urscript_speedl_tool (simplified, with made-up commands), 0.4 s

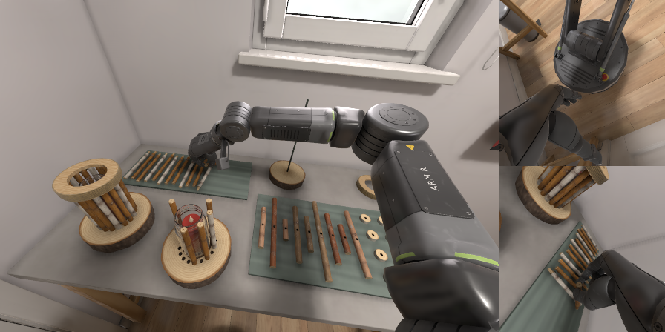R -114 378 438, 3 94 34, -100 0 9, 1, tips 15 35 124, 16 59 125, 6 44 72, -10 40 64, -22 39 58. L -298 632 -65, -48 88 -4, -88 -48 2, 96, tips 15 12 123, 21 -106 124, 4 -106 125, -13 -107 122, -28 -104 102. Base. Head -24 32. Camera 1271, 5 65 76, 100 -7 0

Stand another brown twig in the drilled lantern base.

right: speedl(in_tool([-0.047, 0.002, -0.021, -0.01, -0.41, 0.00]), a=5)
right: rq_move(254)
right: set_thumb([0.000, 0.000, 0.000])
right: set_index([0.000, 0.000, 0.000])
right: set_middle([0.000, 0.000, 0.000])
right: set_ring([0.000, 0.000, 0.000])
right: set_little([0.000, 0.000, 0.000])
left: speedl(in_tool([0.000, 0.000, 0.000, 0.00, 0.00, 0.00]), a=5)
left: rq_move(0)
left: set_thumb([0.000, 0.000, 0.000])
left: set_index([0.000, 0.000, 0.000])
left: set_middle([0.000, 0.000, 0.000])
left: set_ring([0.000, 0.000, 0.000])
left: set_little([0.000, 0.000, 0.000])
set_base([0.000, 0.000, 0.000])
set_head([0.00, 0.00])
